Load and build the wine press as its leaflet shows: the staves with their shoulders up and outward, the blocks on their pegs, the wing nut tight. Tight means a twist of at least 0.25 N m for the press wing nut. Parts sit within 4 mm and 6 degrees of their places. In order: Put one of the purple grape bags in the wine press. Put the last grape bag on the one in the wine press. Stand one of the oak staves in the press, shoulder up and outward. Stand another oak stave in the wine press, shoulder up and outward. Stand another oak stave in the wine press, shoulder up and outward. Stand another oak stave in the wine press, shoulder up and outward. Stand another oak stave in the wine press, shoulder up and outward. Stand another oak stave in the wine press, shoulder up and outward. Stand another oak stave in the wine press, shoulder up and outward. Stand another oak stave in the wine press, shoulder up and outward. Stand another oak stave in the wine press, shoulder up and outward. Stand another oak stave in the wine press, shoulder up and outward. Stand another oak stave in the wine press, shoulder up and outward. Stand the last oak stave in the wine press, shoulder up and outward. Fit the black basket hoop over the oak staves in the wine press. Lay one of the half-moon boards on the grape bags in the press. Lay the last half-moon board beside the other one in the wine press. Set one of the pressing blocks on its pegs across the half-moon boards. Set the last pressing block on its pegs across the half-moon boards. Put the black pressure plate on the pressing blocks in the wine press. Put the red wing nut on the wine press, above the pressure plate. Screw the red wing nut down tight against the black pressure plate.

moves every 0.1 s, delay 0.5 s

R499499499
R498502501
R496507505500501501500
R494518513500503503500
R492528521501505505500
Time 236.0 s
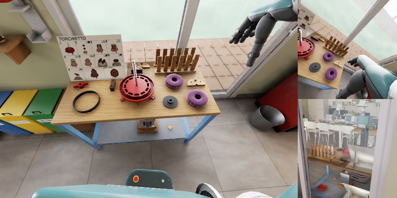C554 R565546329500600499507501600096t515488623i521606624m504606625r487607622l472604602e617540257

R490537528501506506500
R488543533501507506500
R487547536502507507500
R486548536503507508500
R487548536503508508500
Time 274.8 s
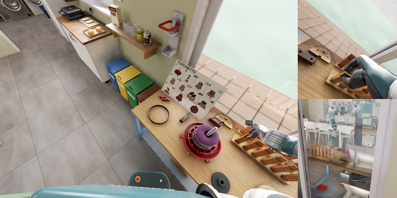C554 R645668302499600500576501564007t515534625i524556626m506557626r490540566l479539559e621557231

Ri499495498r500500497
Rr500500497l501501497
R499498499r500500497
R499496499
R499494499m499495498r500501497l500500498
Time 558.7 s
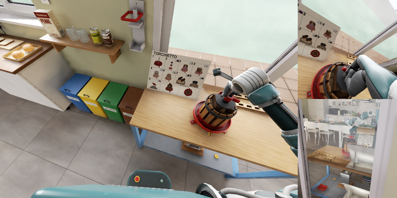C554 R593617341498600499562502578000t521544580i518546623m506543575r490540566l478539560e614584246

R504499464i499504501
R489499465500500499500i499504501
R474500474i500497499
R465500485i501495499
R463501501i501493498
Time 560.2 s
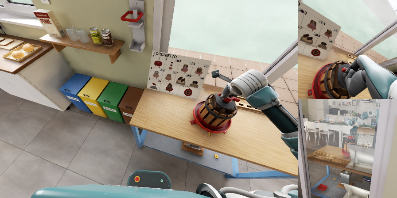C554 R592617338499600499563501578000t521544580i518544622m506543575r490540566l478539560e614585245

R502499505i500500499
R504500509i499503501
R503500508
R502500505
Ri498509505
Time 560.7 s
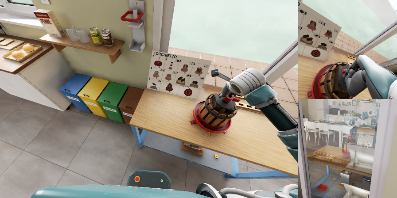C554 R592618339499600499562501578000t521544580i519539621m506543575r490540566l478539560e613586246

hold
R501500502
R503500505
R506500507i498510505
R505500506
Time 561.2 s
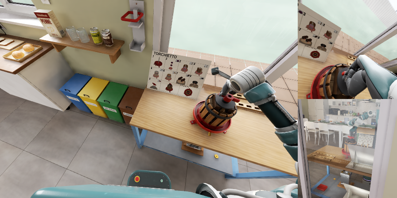C553 R593617342499600499562501578000t521544580i520533617m506543575r490540566l478539560e612587249

Rt500501500
R503501503i497513507
Ri497514507
R502501502i497515508
R499501498i497516508
R494501493500500499500i496517509
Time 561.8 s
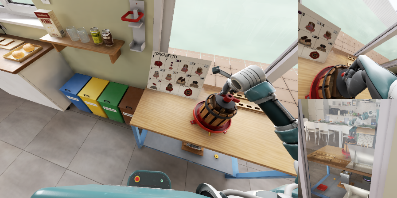C553 R594617343499600499562501578000t521543580i521531616m506543575r490540566l478539560e612587250

R481503490499498491500i496517508
R468505488499495483500i497514506
R459506489500492476500i498509503
R458508490500490473500i500501501
R465518492501488471500i500500501
R476528495501487472500i500498500e489513507
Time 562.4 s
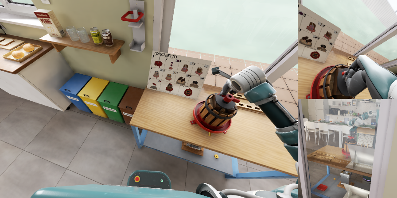C554 R592617341500600500562500579000t521544580i519539620m506543575r490540566l478539560e612587248

R487536496501489478500i500498499
R495536498501492485500
R499529498
R501519499500499497500
R501509499
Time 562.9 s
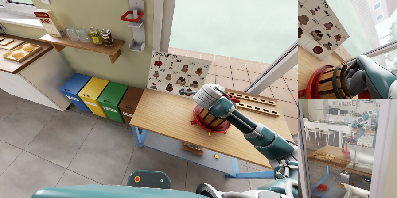C554 R576623337544590504542476588000t521544580i517550625m506543575r490540566l478539560e605595256

hold
hold
hold
R501499499
R504500499
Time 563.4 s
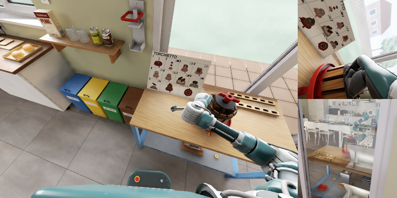C554 R575637337559580509528469591000t521544580i517548624m506543575r490540566l478539560e602600255

R505500499
R504499499
R502499500
R501499500i499503501
R501499499
hold
